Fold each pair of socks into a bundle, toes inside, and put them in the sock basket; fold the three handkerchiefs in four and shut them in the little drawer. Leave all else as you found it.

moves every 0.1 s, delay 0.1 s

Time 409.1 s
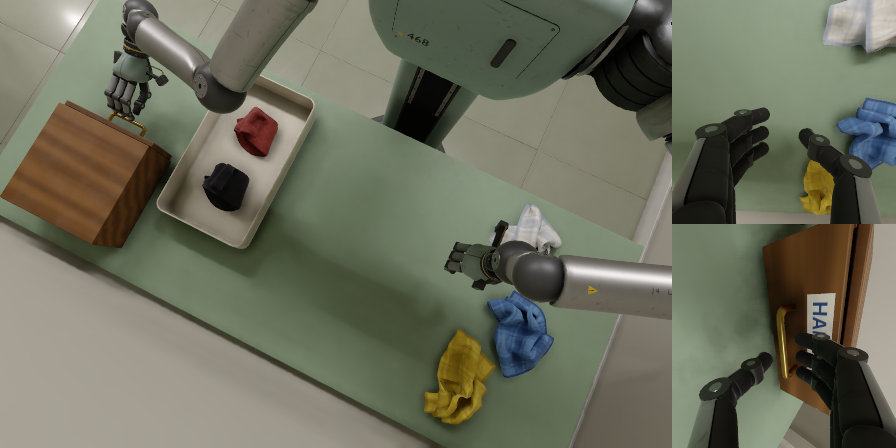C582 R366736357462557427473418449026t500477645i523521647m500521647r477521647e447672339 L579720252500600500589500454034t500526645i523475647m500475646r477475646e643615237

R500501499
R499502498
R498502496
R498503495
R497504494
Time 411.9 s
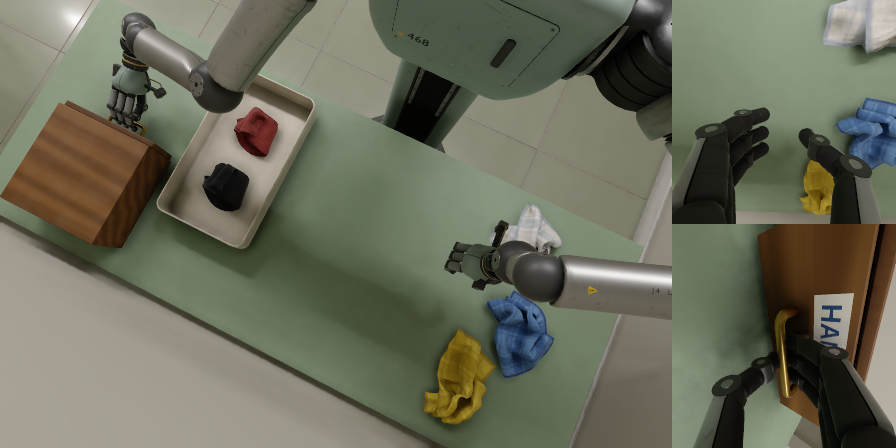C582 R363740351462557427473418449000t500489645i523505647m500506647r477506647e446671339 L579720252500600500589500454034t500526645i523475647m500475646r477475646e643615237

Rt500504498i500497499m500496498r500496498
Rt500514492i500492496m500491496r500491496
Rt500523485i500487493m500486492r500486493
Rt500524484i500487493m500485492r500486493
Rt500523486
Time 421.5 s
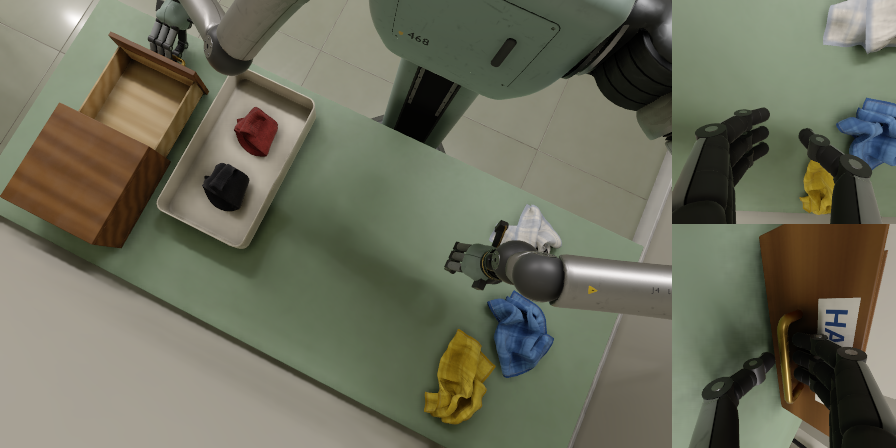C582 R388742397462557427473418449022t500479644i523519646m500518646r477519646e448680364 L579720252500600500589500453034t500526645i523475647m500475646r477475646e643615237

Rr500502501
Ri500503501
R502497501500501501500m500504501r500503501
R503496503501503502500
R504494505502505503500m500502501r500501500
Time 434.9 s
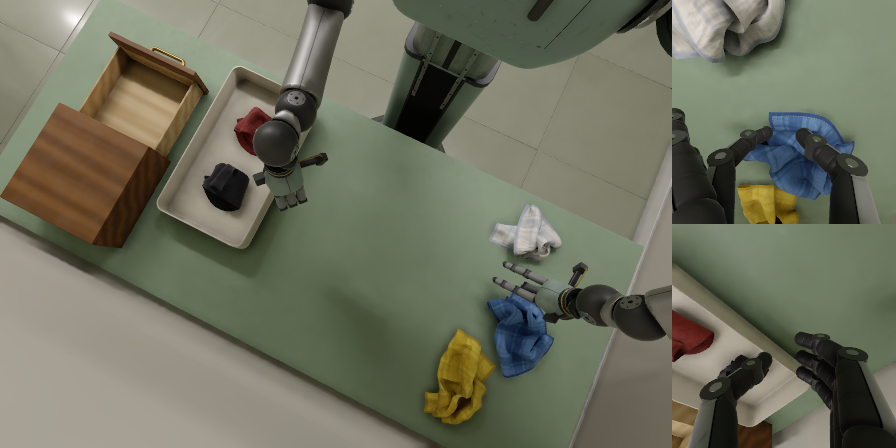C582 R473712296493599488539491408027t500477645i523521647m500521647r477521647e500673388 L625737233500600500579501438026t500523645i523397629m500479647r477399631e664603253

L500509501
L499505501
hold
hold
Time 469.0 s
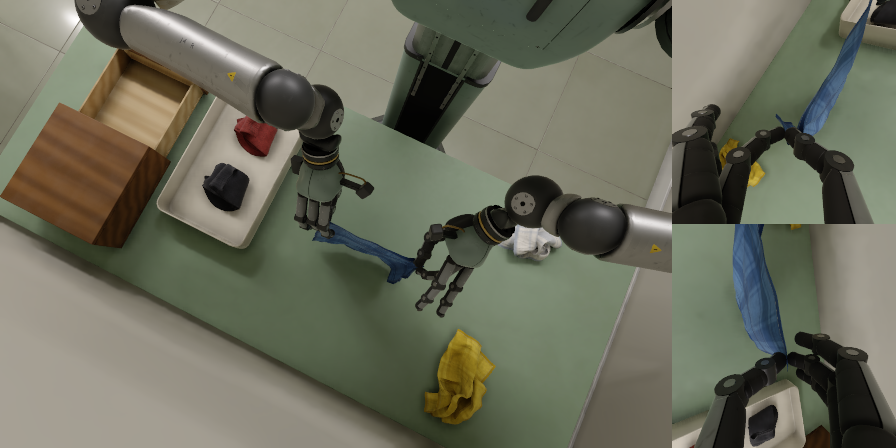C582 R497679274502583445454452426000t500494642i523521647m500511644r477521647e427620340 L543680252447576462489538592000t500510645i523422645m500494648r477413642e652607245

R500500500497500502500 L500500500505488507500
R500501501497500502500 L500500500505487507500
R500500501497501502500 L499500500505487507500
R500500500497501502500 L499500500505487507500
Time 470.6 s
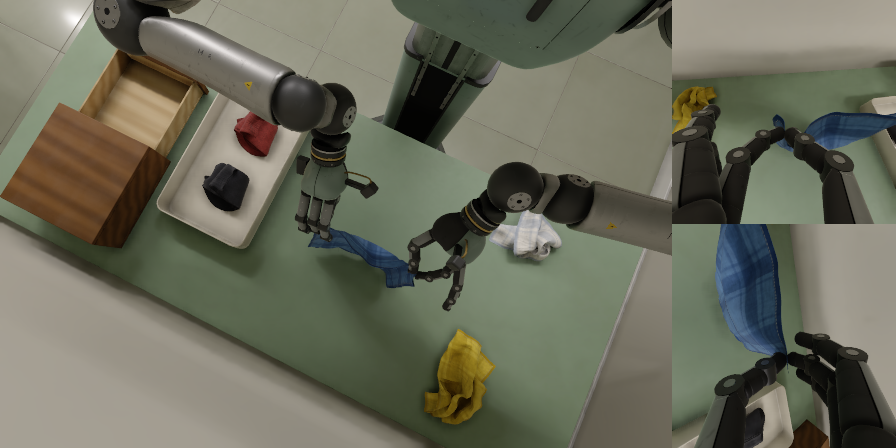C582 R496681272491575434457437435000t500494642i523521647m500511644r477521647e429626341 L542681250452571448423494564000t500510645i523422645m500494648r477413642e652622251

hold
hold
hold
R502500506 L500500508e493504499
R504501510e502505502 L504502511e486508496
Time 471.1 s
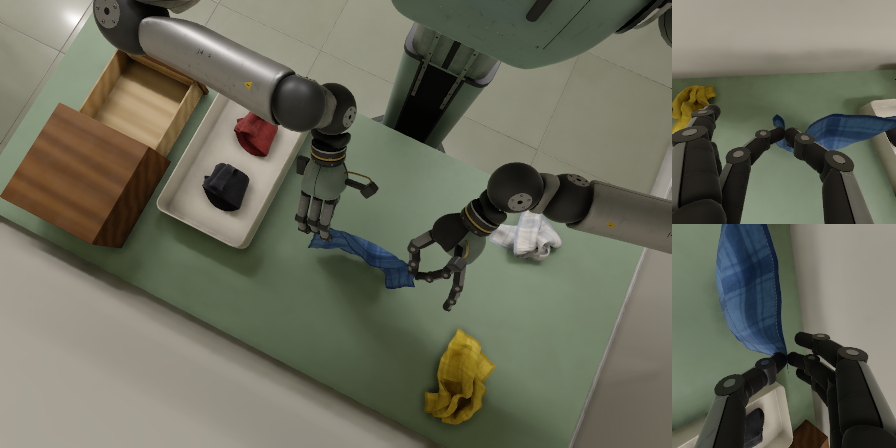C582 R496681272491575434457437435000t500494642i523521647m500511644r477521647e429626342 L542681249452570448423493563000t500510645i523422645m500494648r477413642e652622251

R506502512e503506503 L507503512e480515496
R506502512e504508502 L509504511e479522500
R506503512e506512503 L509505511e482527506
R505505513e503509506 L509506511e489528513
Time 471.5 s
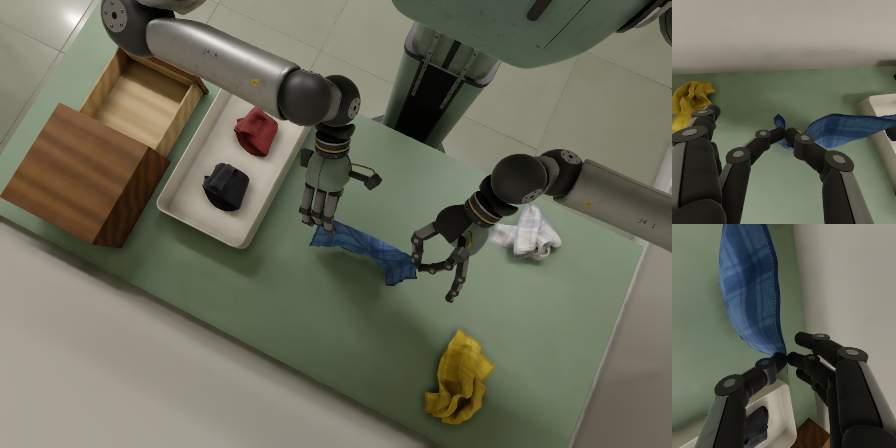C582 R498682276492574434457437435000t500494642i523521647m500511644r477521647e431629342 L544682254451571448423493563000t500510645i523422645m500494648r477413642e646628250

R506507514e496496502 L509509512e498527518
R511507510500500499500e492474482 L507509508e503518516
R509507505e493452461 L503508504e505506509
R500508502e498436450 L501509500e506498504
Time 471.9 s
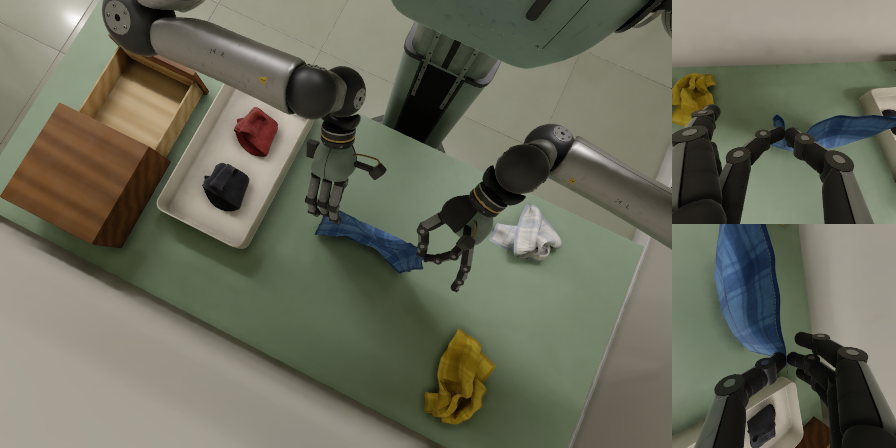C582 R501685281492574434457437435000t500494642i523521647m500511644r477521647e430627341 L548685258452570448423494563000t500510645i523422645m500494648r477413642e644638257

R494510499501500501500e507431448 L499510497e505494498
R493512497e515437453 L498510496500500500500e504491495
R493513494e520450461 L497512495e504488493
R493515493500501500500e521465471 L496514494e504486492
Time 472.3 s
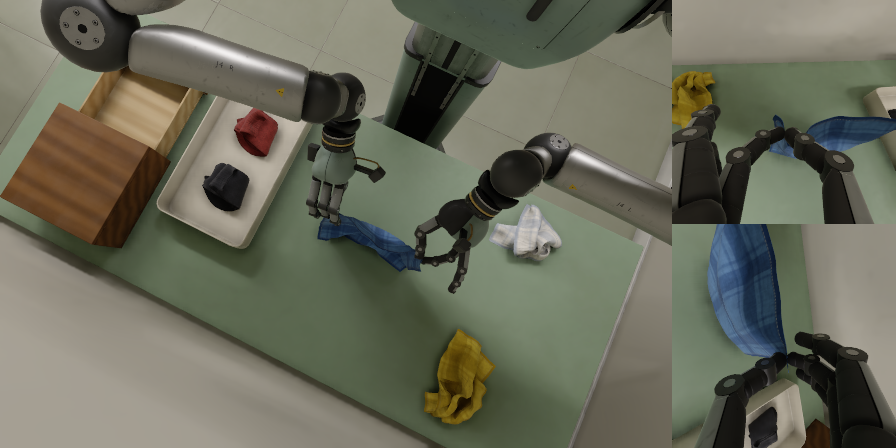C582 R500690280492574434457437435000t500494642i523521647m500511644r477521647e433599319 L547690256452570447422494563000t500510645i523422645m500494648r477413642e647636257

R492516491e516479480 L494515492e503487493
R493516489500500500500e506495492 L493515491
R493516488e497506502 L493515490
R493516489e492512508 L493515490
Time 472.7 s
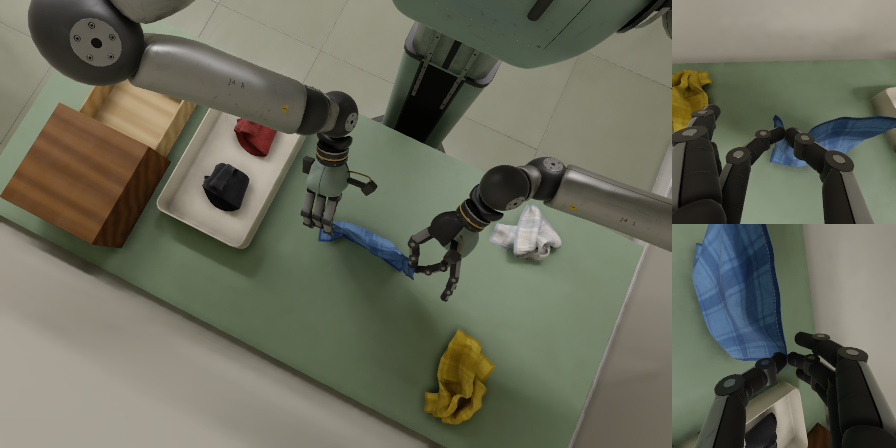C582 R497697275491574434457437435000t500494642i523521647m500511644r477521647e439590310 L545697252452570447422494563000t500510645i523422645m500494648r477413642e647632254

R494514490e494513508 L494514490
R494513490e495512507 L494513491
R495513490e495514508 L494512491
R495513490e493514510 L495512490
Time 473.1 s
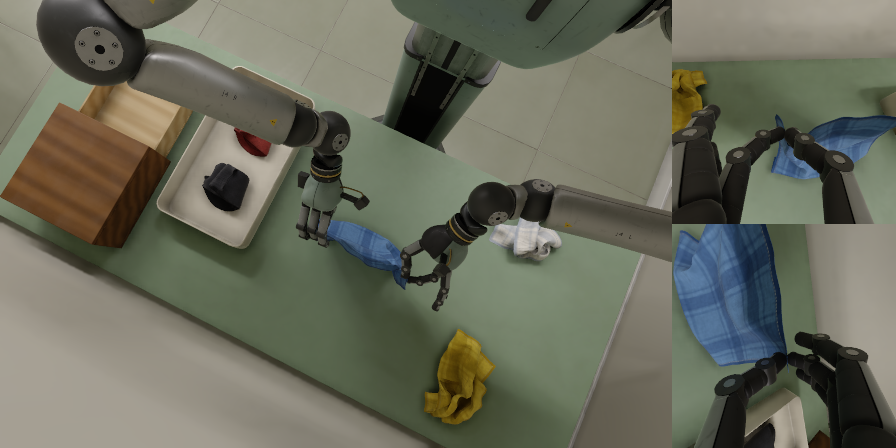C582 R494704270491574434457437435000t500494642i523521647m500511644r477521647e437596313 L542704247452570447422494563000t500510645i523422645m500494648r477413642e647631253

R494513489e494516511 L495513489
R494513489e495517511 L493512489
R494513490e495516511 L493512490e498509504
R494512489e496516511 L493512489e500513509
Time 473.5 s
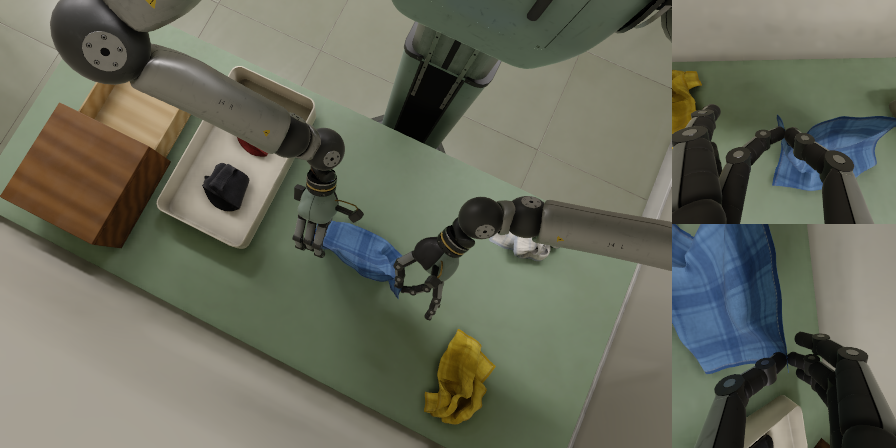C582 R491710265491574434457437435000t500494642i523521647m500511644r477521647e434603318 L539710241452570448422494563000t500510645i523422645m500494648r477413642e644631252

R494511488e496515511 L494511489e499512508
R494511488e497516511 L494511488e498511507
R493511488e498516511 L494511488e497512508
R493510488e499515511 L493510488e496511508
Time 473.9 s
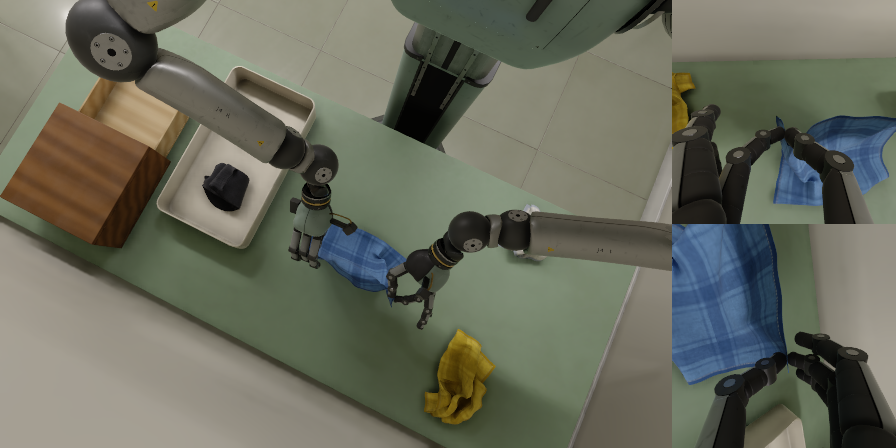C582 R488715259491574434457437435000t500494642i523521647m500511644r477521647e433611323 L536716236452571448422494563000t500510645i523422645m500494648r477413642e644637255

R493510488e500515510 L493509487e496512508
R493510488e500515509 L493509487e495512508
R493508488e501515509 L494509488e494512508
R493508487e502511504 L493508487e494512508
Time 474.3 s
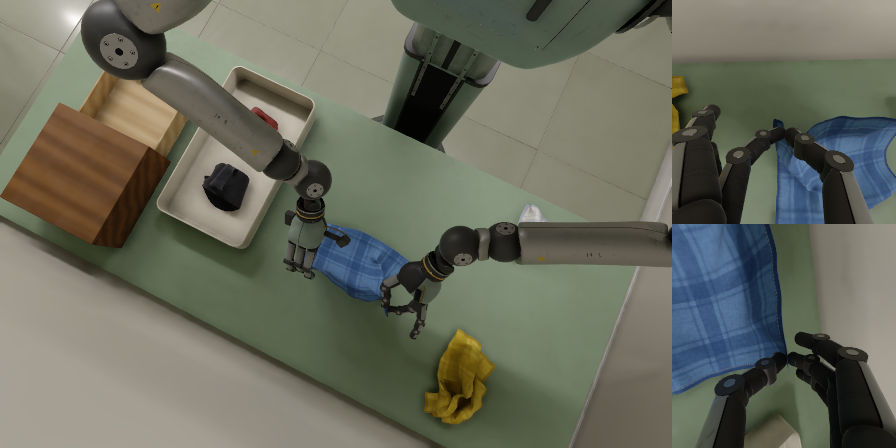C582 R485720253491574434457437435000t500494642i523521647m500511644r477521647e433617327 L533720230452571448422494563000t500510645i523422645m500494648r477413642e643642259

R493508486 L493507487e492513508
R494508486 L493507486e492513508
R493507486 L493508486e490513508
R492507486 L493508486e489512508
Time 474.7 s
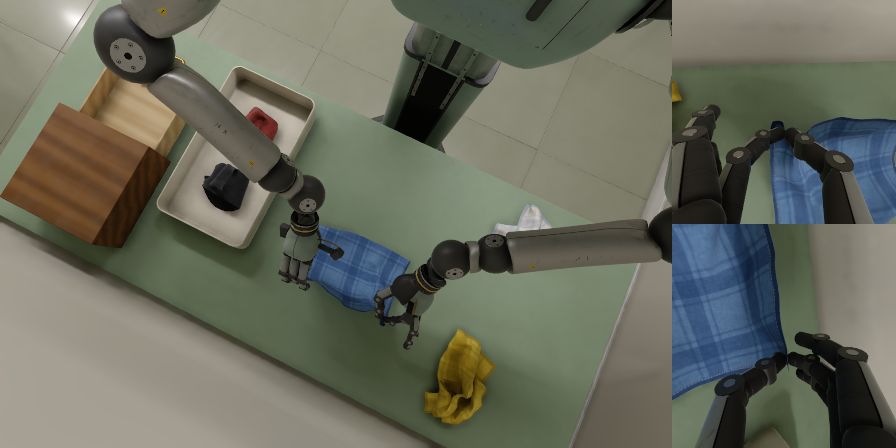C582 R482724247491574434457437435000t500494642i523521647m500511644r477521647e434621327 L530724223452571448422494563000t500510645i523422645m500494648r477413642e640647263

R493507486 L493507486e488512508
R493507486 L492506485e487510505
R492506486 L493506486
R492506485 L492505485
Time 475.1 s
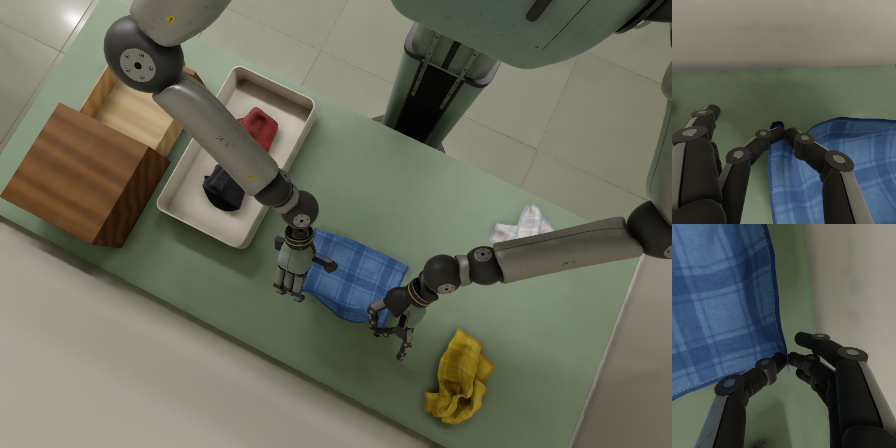C582 R478728240491574434457437435000t500494642i523521647m500511644r477521647e437622325 L526728217452571448423494563000t500510645i523422645m500494648r477413642e635652266

R493505486 L493505485e486508503
R493504487 L493504486e486509505
R494503489 L495504490
R496502492 L495501492
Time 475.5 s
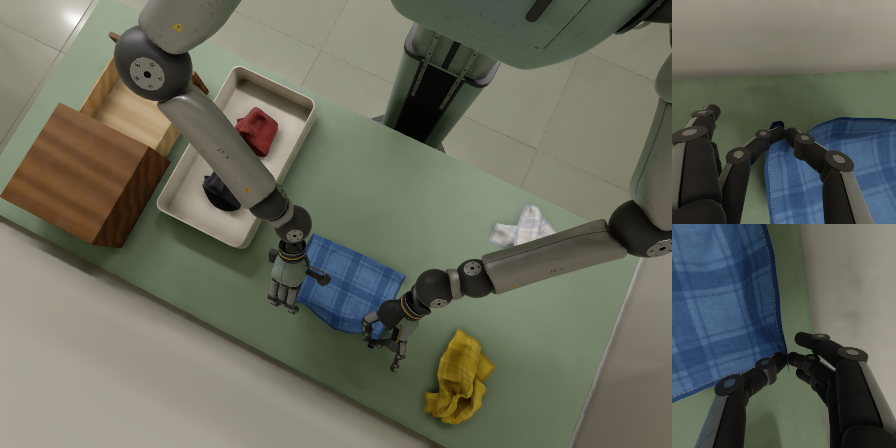C582 R475730233491574434457437435000t500494642i523521647m500511644r477521647e439624322 L523731210452571448423494563000t500510645i523422645m500494648r477413642e630655267

R497501495 L497500496
hold
hold
hold
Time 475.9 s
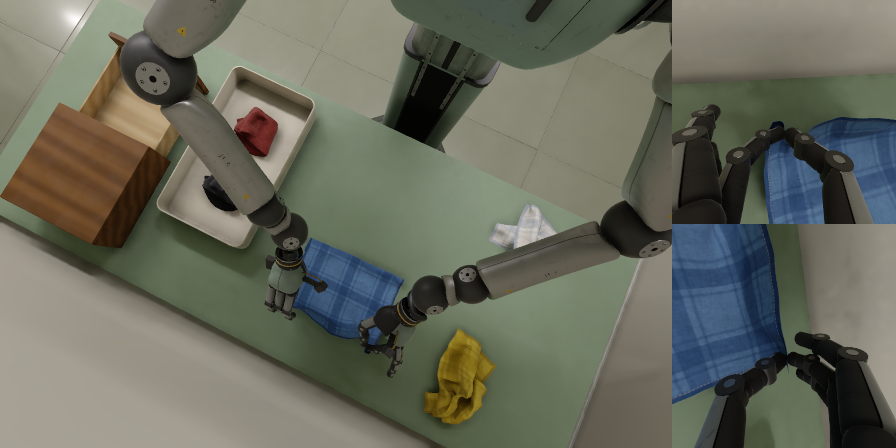C582 R473731230491574434457437435000t500494642i523521647m500511644r477521647e441625321 L521731207452570448423494563000t500510645i523422645m500494648r477413642e628655267

hold
R499499499 L499499499
R497498497 L498499496
R496497495 L497498494
R495497493 L496497492
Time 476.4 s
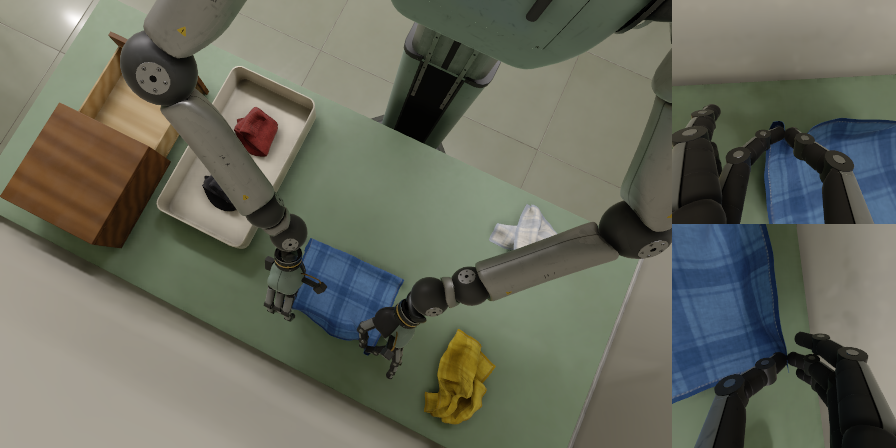C582 R473731229491574434457437435000t500494642i523521647m500511644r477521647e441625321 L521731206452570448423494563000t500510645i523422645m500494648r477413642e627655266

R494497492 L495496491
R494496491e503497494 L495496491
R493496491e503496494 L495496491
R493496491 L495496490
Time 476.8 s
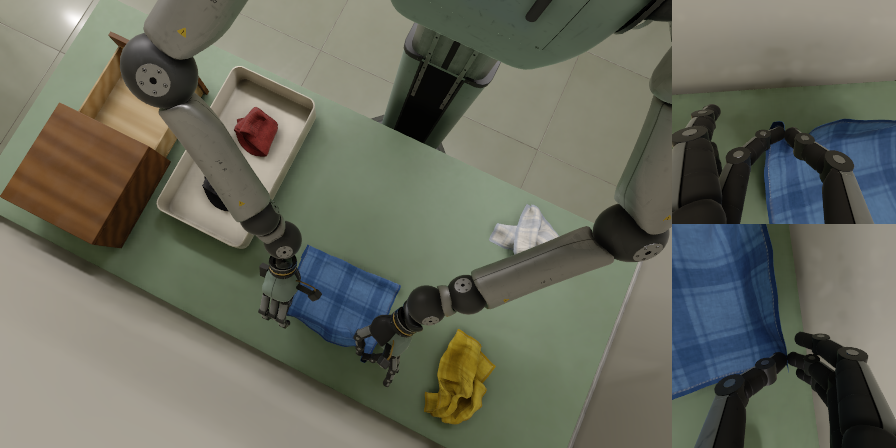C582 R470730225491574434457437435000t500494642i523521647m500511644r477521647e441624320 L519730202452570448423494563000t500510645i523422645m500494648r477413642e624655265

R493497491 L495497490
R493497491 L496497490
R493497492 L496496490e489502500
R493496492 L496496490e488503501
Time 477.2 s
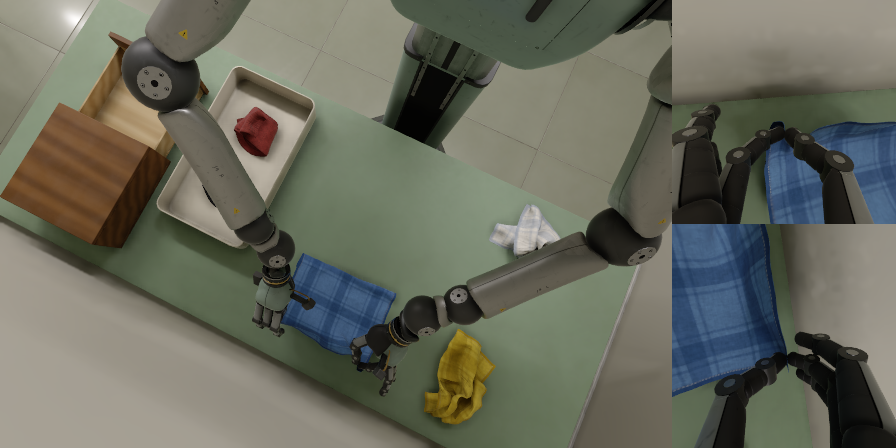C582 R466729221491574434457437435000t500494642i523521647m500511644r477521647e442623318 L516729197452570448422494563000t500510645i523422645m500494648r477413642e621655263

R495496492 L495497492
R495497493 L496497492
R496497494 L497497494
R497498496 L498497496
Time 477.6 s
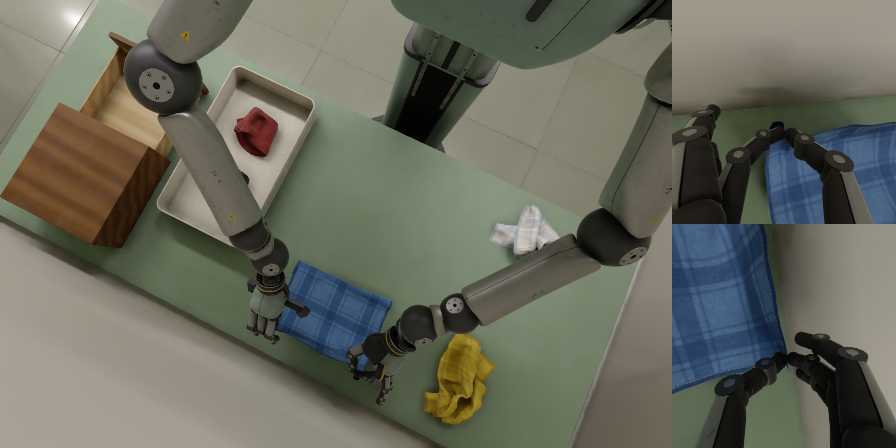C582 R464728217491574434457437435000t500494642i523521647m500511644r477521647e443623317 L514728193452570448422494563000t500510645i523422645m500494648r477413642e617655263

R498498498 L499498498
L500499500
hold
hold
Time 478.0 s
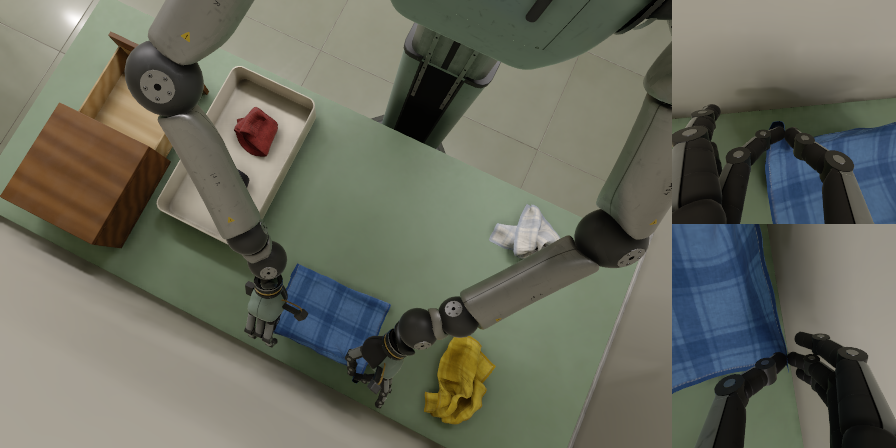C582 R463728216491574434457437435000t500494642i523521647m500511644r477521647e444623317 L514728192452570448423494563000t500510645i523422645m500494648r477413642e616655263

hold
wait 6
R502496504 L502495504
R503492507 L503491507
R504487510e492491502 L505488510
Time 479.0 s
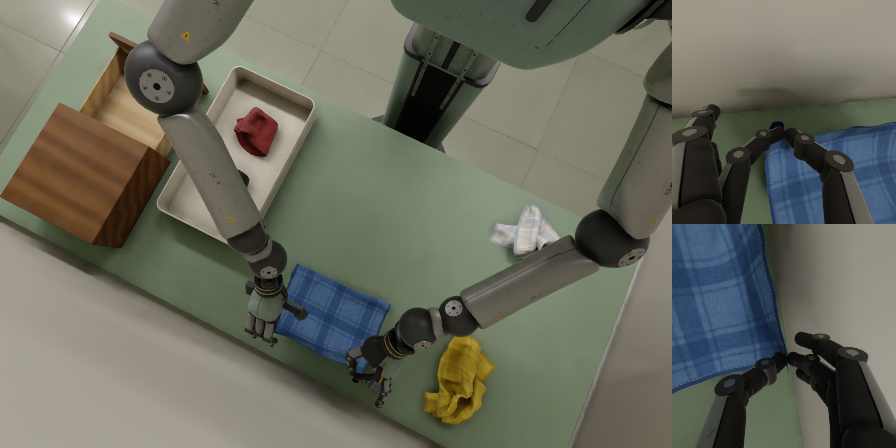C582 R463727217491574434457437435000t500494642i523521647m500511644r477521647e443623317 L514727192452570448422494563000t500510645i523422645m500494648r477413642e617655263

R506484513e491489502 L506485512
R507483514 L507483514
R508483515 L508482514
R507482515 L508482515
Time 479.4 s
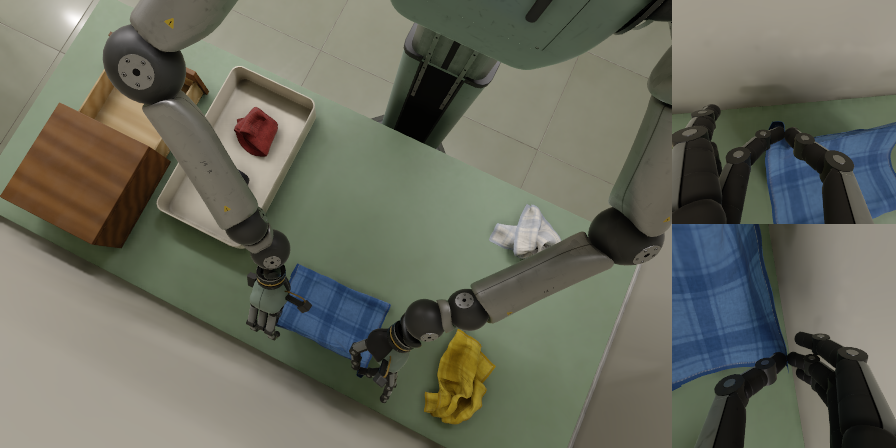C582 R466721221491574433457437436000t500494642i523521647m500511644r477521647e438618319 L516721197452570448422494563000t500510645i523422645m500494648r477413642e623655264

R508482514 L507482515
R507481514 L507482515e510503509
R507482515 L508482515e510504510
R508482515 L508482516e510501506
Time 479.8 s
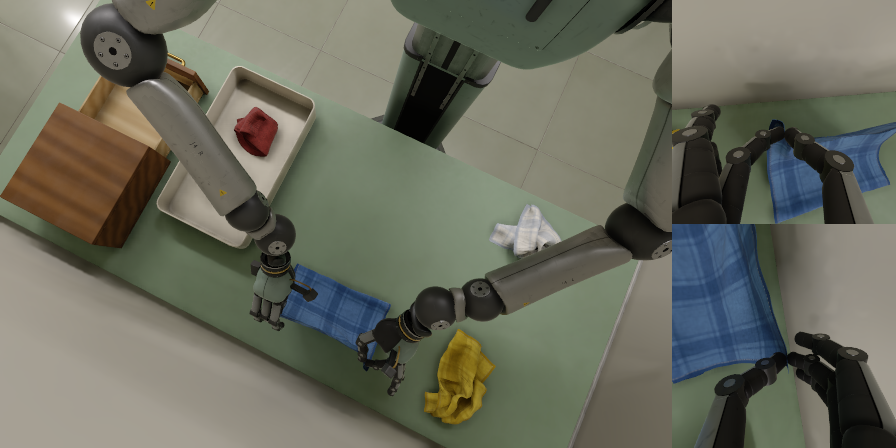C582 R469714228491574433457437435000t500494642i523521647m500511644r477521647e433614324 L520714203452570448422494563000t500510645i523422645m500494648r477413642e630655267

R508482515 L507482514
R508481515e493489505 L507482514e508501507
R507482515e494489505 L507482515e506505512
R507482514e494491506 L508482515e506505511
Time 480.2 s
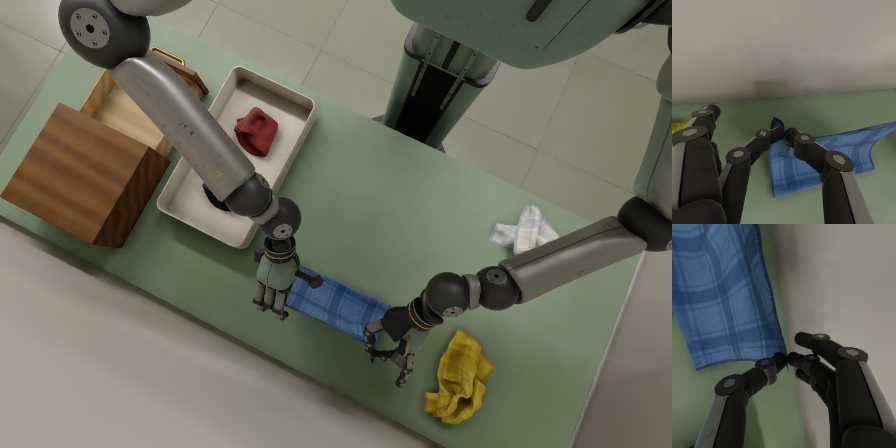C582 R472706234491574433457437435000t500494642i523521647m500511644r477521647e430610327 L523706209452570448423494563000t500510645i523422645m500494648r477413642e635655270

R507482515e494492506 L507481515e505505512
R507481514 L507481514e503506513
R507481514 L507482515e503505512
R508482514 L507482515e502506513
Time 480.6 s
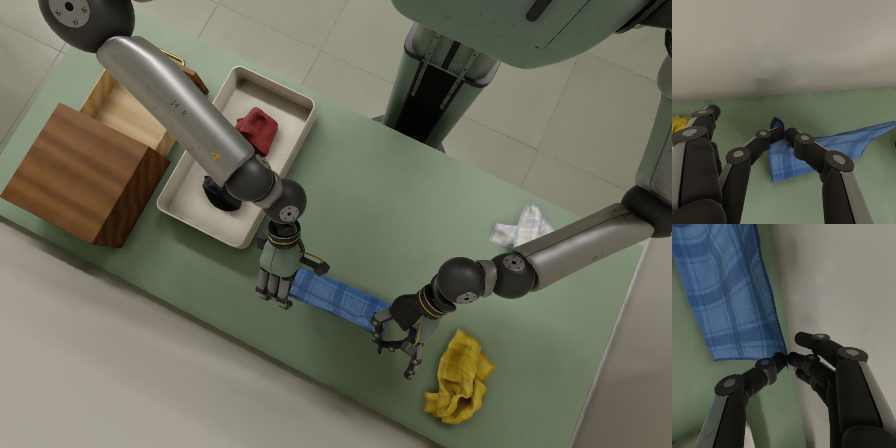C582 R475698240491574433457437436000t500494642i523521647m500511644r477521647e427605330 L526698215452570448423494563000t500510645i523422645m500494648r477413642e639657276

R507481514 L507482514e499509517
R507482515 L508482515e497510519
R508482515 L508482515
R508482514 L508483515
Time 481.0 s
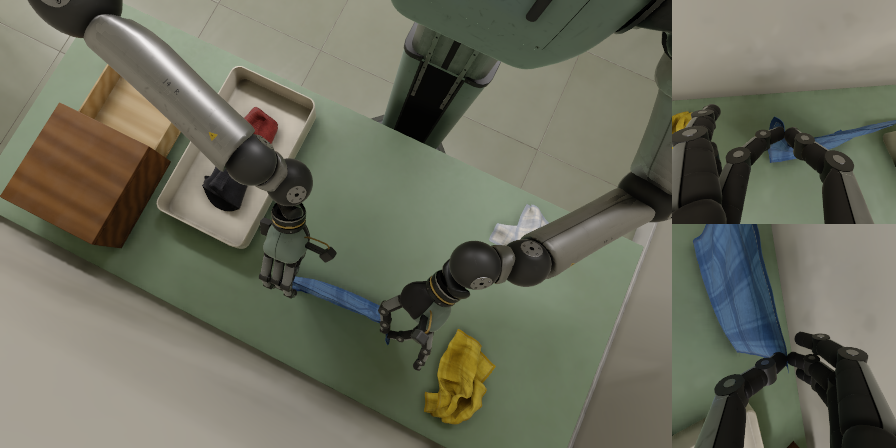C582 R479690246491574433457437435000t500494642i523521647m500511644r477521647e424602333 L529690222452570448423494563000t500510645i523422645m500494648r477413642e640660283

R508482515 L508483515
R508482515 L508483516
R508483516e499491499 L508483516
R508483516 L507483517
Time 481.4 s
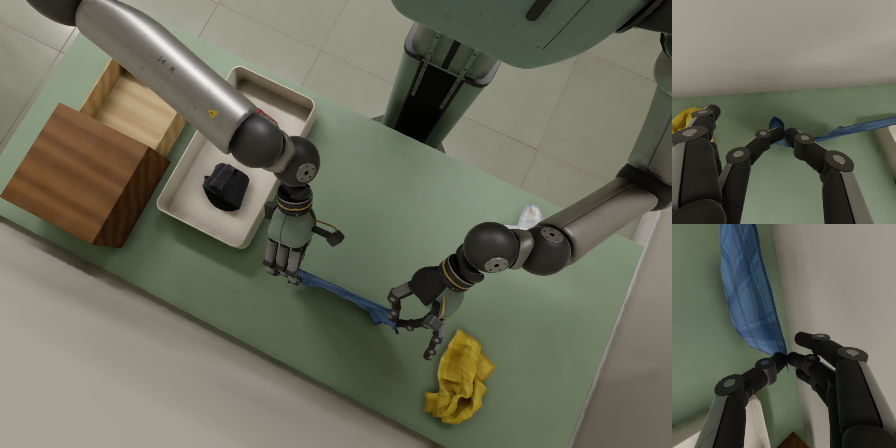C582 R482682253491574433457437435000t500494642i523521647m500511644r477521647e423600335 L533683228452570448423494563000t500510645i523422645m500494648r477413642e641662288

R508484516 L507484516
R507487513 L507488513
R505490510 L505490510e455520525
R505491509 L504492509e433524539
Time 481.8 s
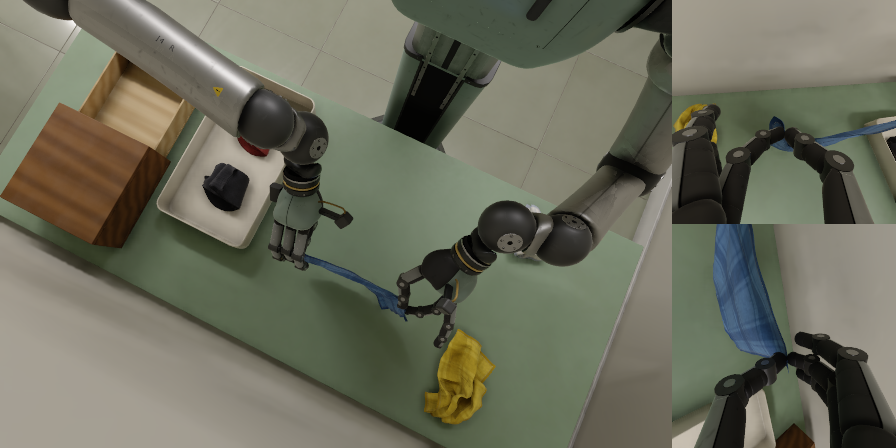C582 R485676259491574433457437435000t500494642i523521647m500511644r477521647e423597335 L536676234452570447423494563000t500510645i523422645m500494648r477413642e635666295

R504492509 L504495510e444516535
R504492508 L503496510e471506521
R504494506 L503498506500499500500e488502509
Le496501502
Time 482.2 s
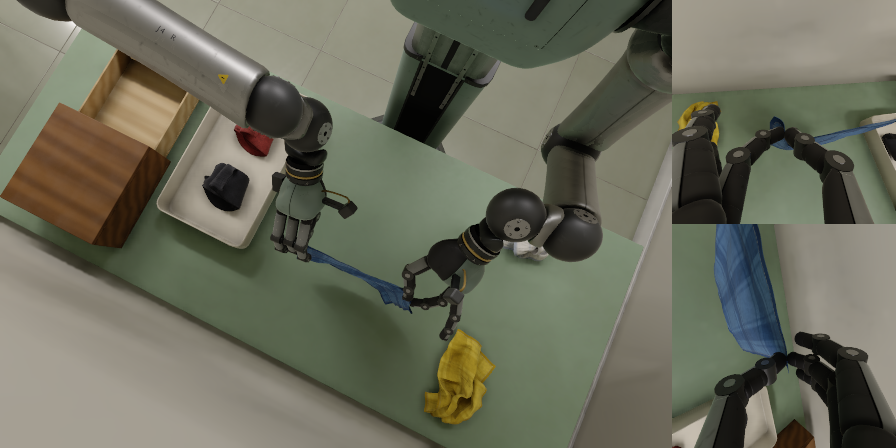C582 R487672263491574433457437435000t500494642i523521647m500511644r477521647e424594333 L537673238452570447423494563000t500510645i523422645m500494648r477413642e615673309

hold
hold
hold
hold
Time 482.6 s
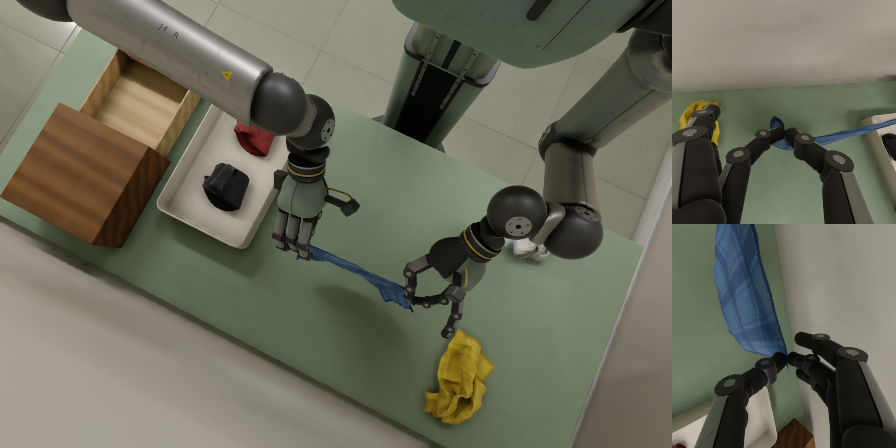C582 R487672263491574434457437435000t500494642i523521647m500511644r477521647e424594332 L538673238452570447422494562000t500510645i523422645m500494648r477413642e614674309

B498500500
B489500500
B474500500
B460500500
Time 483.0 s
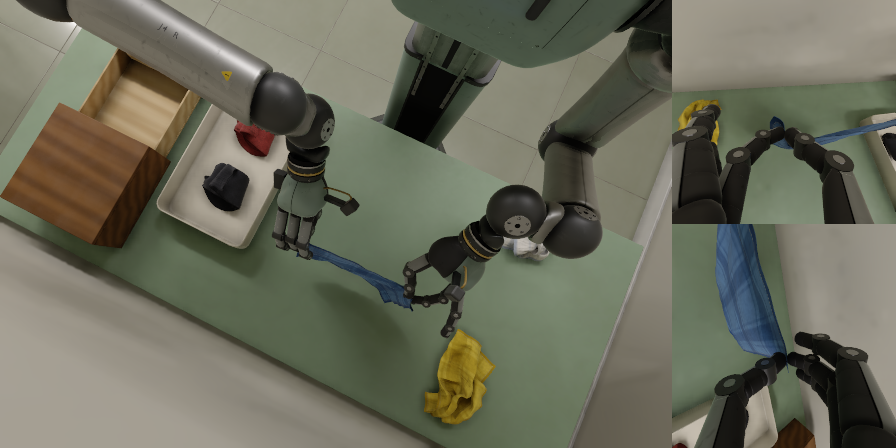C582 R487672264491574434457437435000t500494642i523521647m500511644r477521647e425594334 L538673239452570447422494562000t500510645i523422645m500494648r477413642e615674311

R505496507 B451500500
B450500500
B459500500
B473500500
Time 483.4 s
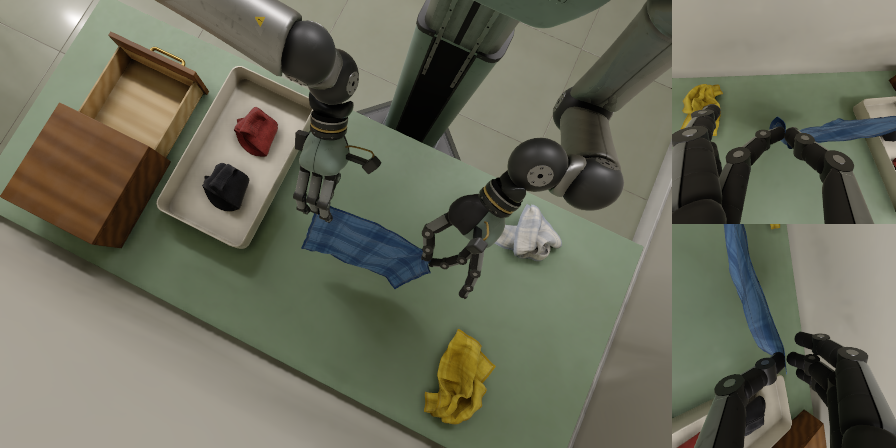C582 R498671283491574433457437436000t500494642i523521647m500511644r477521647e434594351 L548672259452570447422494563000t500510645i523422645m500494648r477413642e624674329

B489500500
hold
hold
hold
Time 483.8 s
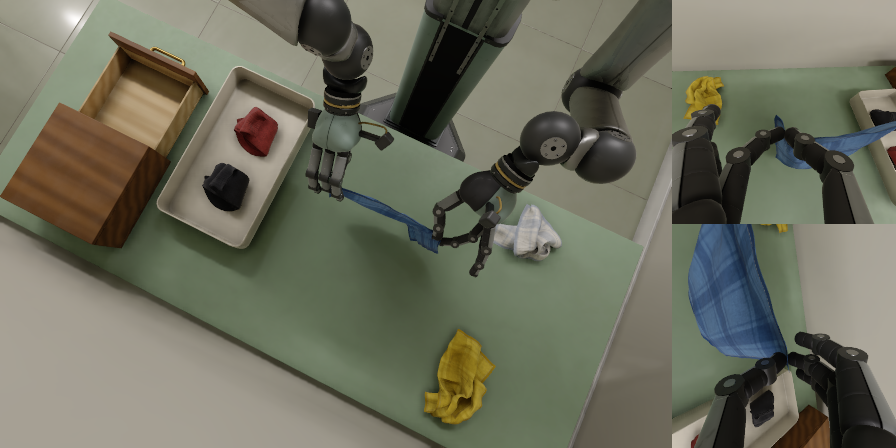C582 R501672289491574433457437435000t500494642i523521647m500511644r477521647e437594358 L551673264452570447422494562000t500510645i523422645m500494648r477413642e627674334

hold
hold
hold
hold
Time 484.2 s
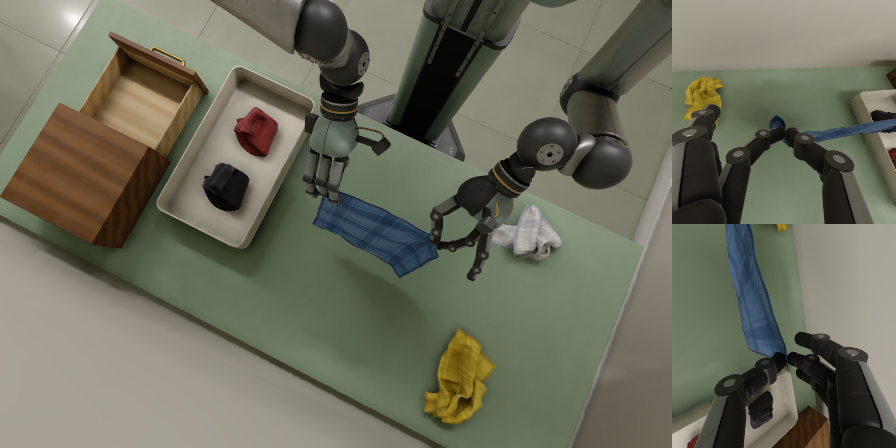C582 R500672288491574433457437435000t500494642i523521647m500511644r477521647e437594357 L551673264452570447422494562000t500510645i523422645m500494648r477413642e627674335

hold
hold
hold
R502502504 L501501503e533495492
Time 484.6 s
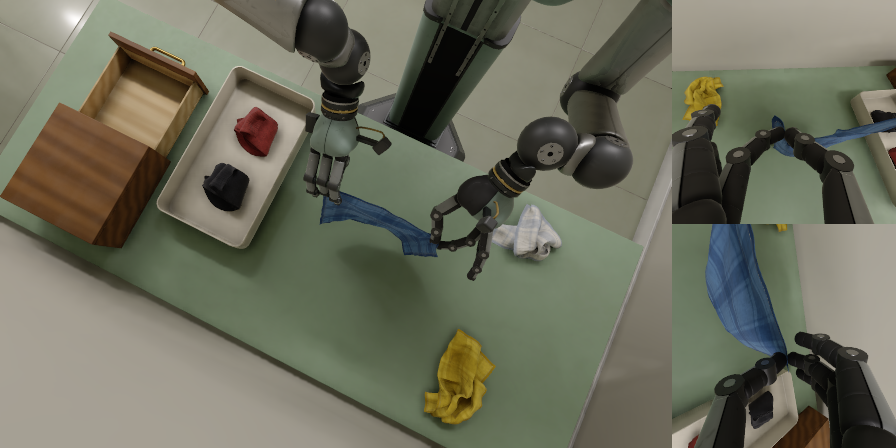C582 R500672288491574434457437435000t500494642i523521647m500511644r477521647e437594357 L551673263452570447422494562000t500510645i523422645m500494648r477413642e627674335

R503507505 L502505504e565486484
R503511504 L505509504e574476475
R502513503 L505511503e563473475
R501514502 L503513502e546477480
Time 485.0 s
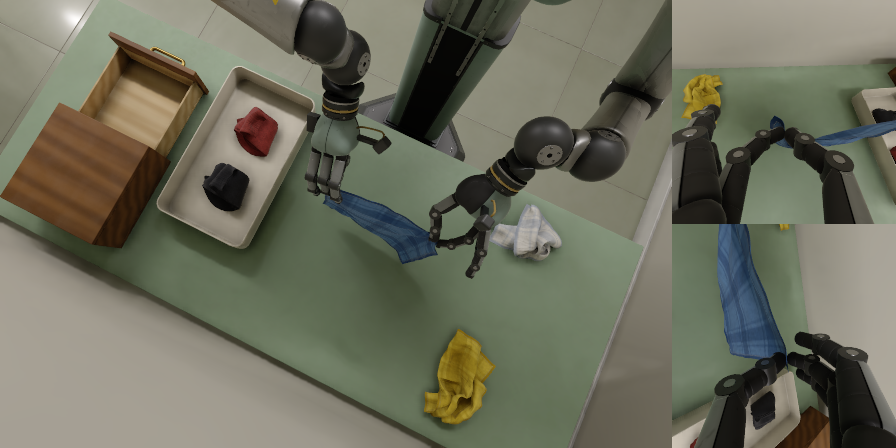C582 R501675289491574434457437435000t500494642i523521647m500511644r477521647e437597358 L551675264452570447422494562000t500510645i523422645m500494648r477413642e648668329

R500514501 L501513501e530482485
R497512498 L499511497e515489488
R495510494 L497510492e504495491
R495508490 L494508488e494502494
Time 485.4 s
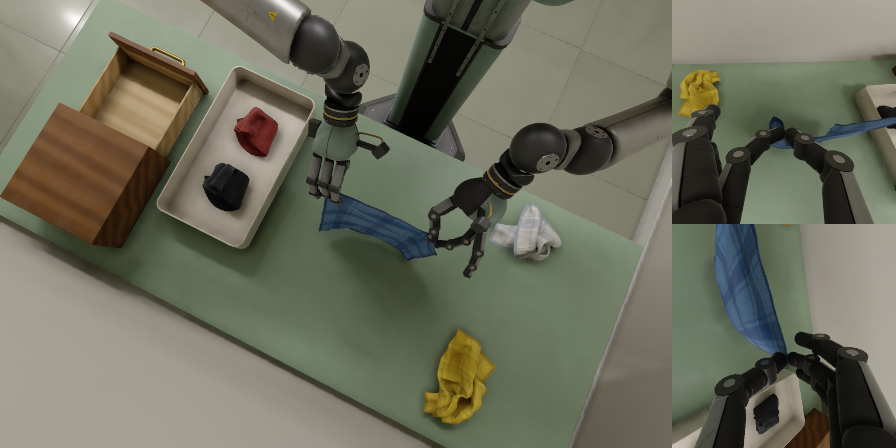C582 R500681289491574434457437435000t500494642i523521647m500511644r477521647e436601361 L552681264452570447422494563000t500510645i523422645m500494648r477413642e662660322

R493507485 L493508485
R493506484 L492506485
R493505486 L492505486
R493504487 L493504486
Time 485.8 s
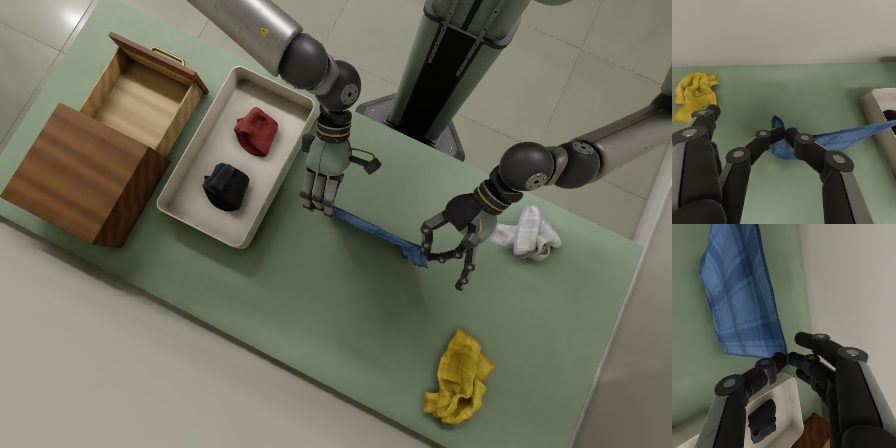C582 R497685283491574434457437435000t500494642i523521647m500511644r477521647e436602361 L548685258452570447422494563000t500510645i523422645m500494648r477413642e658662319

R493503486 L493503487
R493502486e502498495 L493503487
R493503486e502497494 L493503486e488502490
R492504486 L493504485
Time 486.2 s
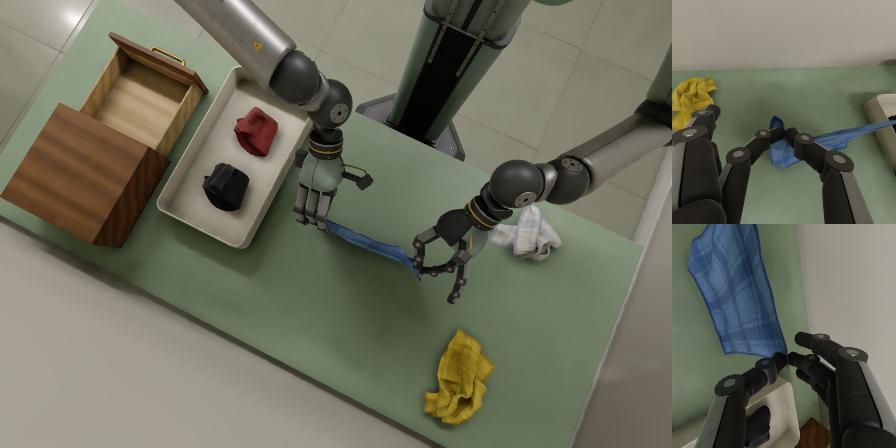C582 R494687276491574434457437435000t500494642i523521647m500511644r477521647e437602360 L545687251452570447422494563000t500510645i523422645m500494648r477413642e653664317

R493504486 L493504486
R493505487 L493505487
R493505488 L493505488
R493506488 L493505488
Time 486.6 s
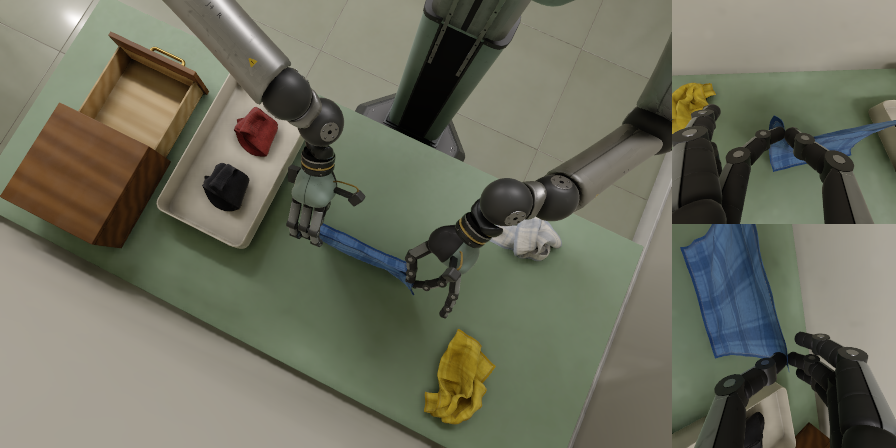C582 R490689269491574434457437435000t500494642i523521647m500511644r477521647e438602358 L542690244452570447422494562000t500510645i523422645m500494648r477413642e648664313

R494506487 L494507488
R494507488e505501492 L494507487
R495507489 L495506489
R496505492 L496505492
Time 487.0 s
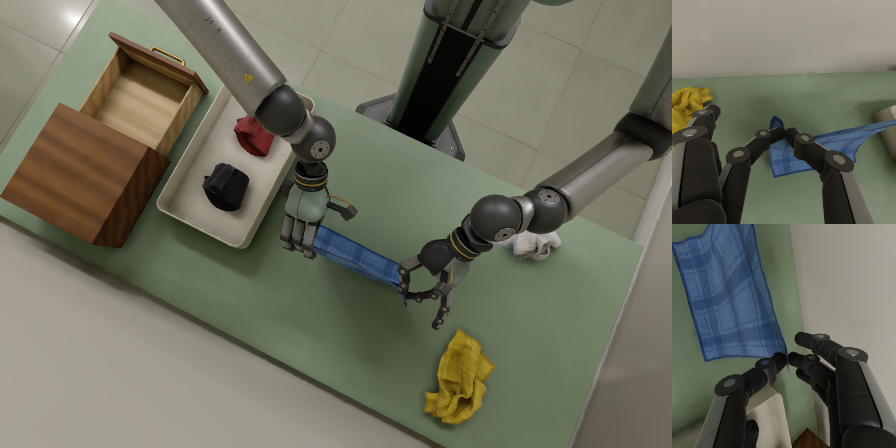C582 R487693263491574434457437435000t500494642i523521647m500511644r477521647e439603356 L538693239452570447422494562000t500510645i523422645m500494648r477413642e644665311

R497504495 L497504494
hold
R500500500
hold
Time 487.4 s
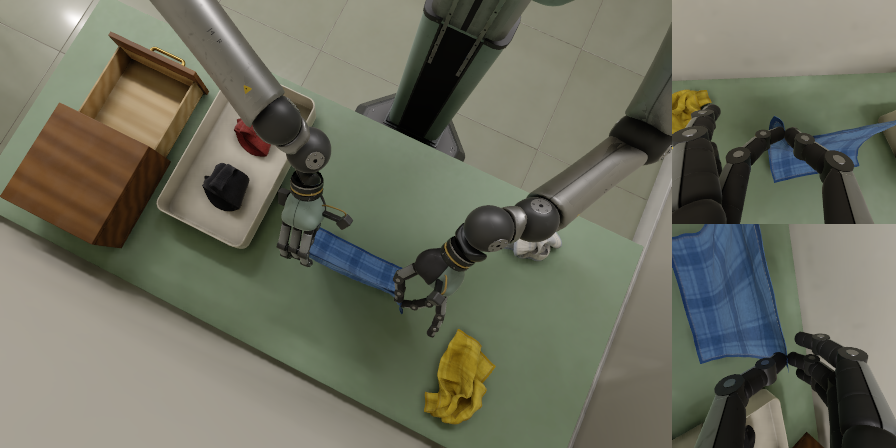C582 R486695260491574434457437435000t500494642i523521647m500511644r477521647e440604355 L537695235452570447422494562000t500510645i523422645m500494648r477413642e642664309

hold
hold
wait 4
R498502498 L499502498
R496505494 L497505494501500500500e494500493
